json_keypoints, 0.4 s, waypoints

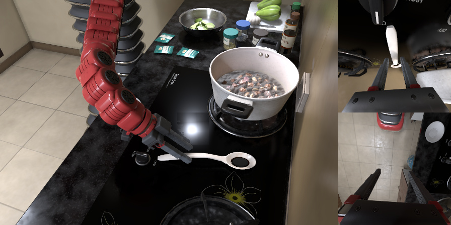R 601 117 301, 0 0 -100, 0 100 0, 80. L 554 625 38, -17 69 -71, -97 -24 0, 33. Camera 1010 768 665, -66 -27 -70, -34 94 -4
{"right": {"points": [601.5, 116.9, 420.7, 601.2, 66.7, 300.8, 601.2, 166.7, 300.6]}, "left": {"points": [574.4, 542.4, 122.5, 527.9, 618.4, 37.8, 579.5, 631.2, 37.6]}}

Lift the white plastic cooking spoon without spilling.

{"right": {"points": [601.3, 116.4, 420.9, 601.1, 66.3, 301.0, 601.1, 166.3, 300.9]}, "left": {"points": [572.9, 545.7, 109.0, 527.3, 621.7, 23.9, 578.9, 634.3, 24.1]}}
